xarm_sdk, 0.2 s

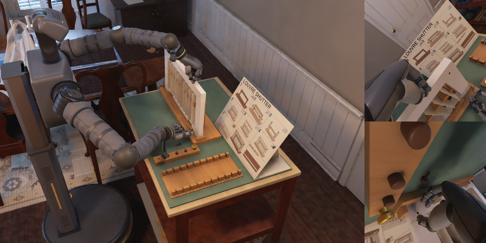R 581 -241 66, 99 -4 -14, -6 77 -64, 25, tips 15 28 124, 24 70 126, 6 66 125, -10 40 66, -21 38 59. L 629 -176 318, 1 -1 -100, -91 41 -2, 0, tips 8 -44 122, 18 -45 124, 6 -44 67, -10 -41 59, -22 -41 54. Base. Camera 47 -1435 1191, 30 72 -63, 92 -39 -1
right.set_servo_cartesian([581.1, -241.5, 65.8, -102.8, 49.2, -102.3])
right.set_gripper_position(225)
right.move_thumb(15.2, 27.8, 124.2)
right.move_index(23.7, 70.4, 125.9)
right.move_middle(6.0, 65.9, 125.0)
right.move_ring(-9.9, 40.0, 65.5)
right.move_little(-21.4, 38.4, 58.6)
left.set_servo_cartesian([628.6, -175.8, 317.7, -179.1, -0.2, -114.0])
left.set_gripper_position(0)
left.move_thumb(8.2, -43.6, 122.5)
left.move_index(17.7, -45.0, 123.6)
left.move_middle(6.3, -44.2, 66.8)
left.move_ring(-9.8, -41.3, 59.4)
left.move_little(-21.6, -40.6, 53.9)
base.move(0.0, 0.0, 0.0)

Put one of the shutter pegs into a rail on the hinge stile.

right.set_servo_cartesian([583.2, -247.2, 74.2, -103.0, 49.2, -102.6])
right.set_gripper_position(214)
right.move_thumb(15.0, 28.7, 124.3)
right.move_index(23.7, 67.3, 125.4)
right.move_middle(6.0, 65.7, 125.0)
right.move_ring(-10.0, 40.4, 65.6)
right.move_little(-21.4, 39.5, 59.3)
left.set_servo_cartesian([632.8, -173.9, 300.9, -179.9, 0.1, -114.0])
left.move_thumb(15.8, -48.1, 121.5)
left.move_index(18.3, -42.0, 122.6)
left.move_middle(6.3, -43.2, 68.6)
left.move_ring(-9.8, -41.6, 61.1)
left.move_little(-20.6, -40.3, 56.0)
